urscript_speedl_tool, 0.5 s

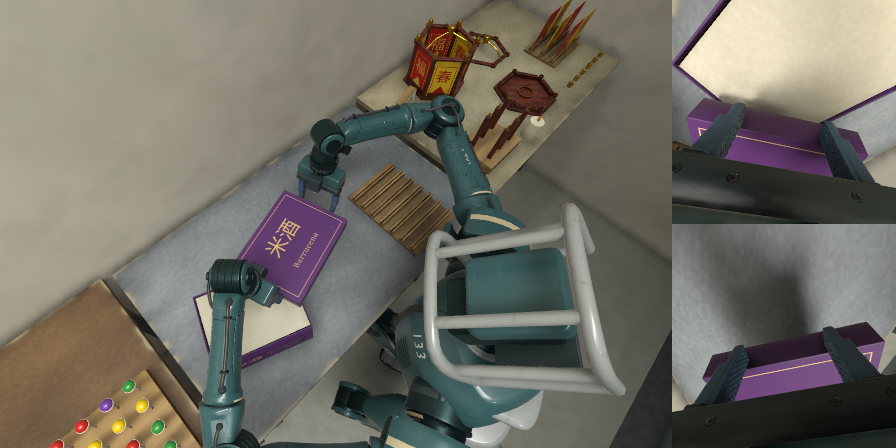R -16 814 500, -11 98 -19, 89 1 -46, 80. L -137 814 258, 11 98 19, -89 1 45, 80. Base. Camera 1008, 4 88 47, 100 -4 0

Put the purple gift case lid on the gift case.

speedl(in_tool([-0.183, 0.078, 0.048, 0.18, 0.00, 0.65]), a=5) # right
rq_move(69) # right
speedl(in_tool([0.157, 0.088, -0.040, 0.18, -0.01, 0.67]), a=5) # left
rq_move(71) # left
set_base([0.000, 0.000, 0.000])
